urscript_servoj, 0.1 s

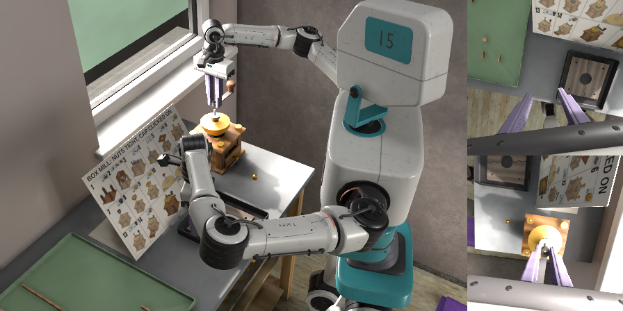R joints 101 49 -90 74 -86 100 -46, 541 -352 241, 0 0 -100, 95 -31 0, 20. L joints 104 35 -98 102 -79 88 68, 450 139 197, 0 0 -100, 5 -100 0, 61. Torso joints 380. Base. Camera 140 1009 1215, 18 -74 -65, -97 -24 0
servoj([1.7586, 0.8512, -1.5641, 1.2903, -1.4944, 1.7447, -0.8100]) # right
rq_move(215) # right
servoj([1.8097, 0.6168, -1.7126, 1.7763, -1.3787, 1.5282, 1.1954]) # left
rq_move(134) # left
set_torso([0.380])
set_base([0.000, 0.000, 0.0000])

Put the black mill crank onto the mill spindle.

servoj([1.7498, 0.8535, -1.5660, 1.2991, -1.4982, 1.7350, -0.8044]) # right
rq_move(255) # right
set_base([0.000, 0.000, 0.0002])
